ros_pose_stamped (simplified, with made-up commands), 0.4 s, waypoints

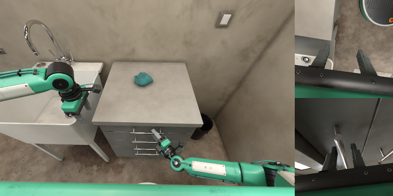R 471 -30 758, 82 57 -9, -8 -5 -100, 30. L 435 276 1002, -1 0 -100, -100 1 1, 60. Base. Camera 133 2 1458, 66 1 -75, 2 -100 0
right_pose: {position: {x: 0.4713, y: -0.0301, z: 0.7578}, orientation: {x: -0.654, y: 0.345, z: -0.308, w: 0.598}}
right_gripper: {position: 0.0302}
left_pose: {position: {x: 0.4351, y: 0.2761, z: 1.0023}, orientation: {x: 0.702, y: -0.712, z: -0.002, w: 0.002}}
left_gripper: {position: 0.0603}
base: {forward: 0.0000, left: 0.0000, turn_left: 0.000}

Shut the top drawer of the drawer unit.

right_pose: {position: {x: 0.4699, y: -0.0298, z: 0.7580}, orientation: {x: -0.655, y: 0.345, z: -0.308, w: 0.598}}
right_gripper: {position: 0.0452}
left_pose: {position: {x: 0.4346, y: 0.2759, z: 1.0026}, orientation: {x: 0.702, y: -0.712, z: -0.002, w: 0.002}}
base: {forward: -0.0001, left: -0.0001, turn_left: 0.000}
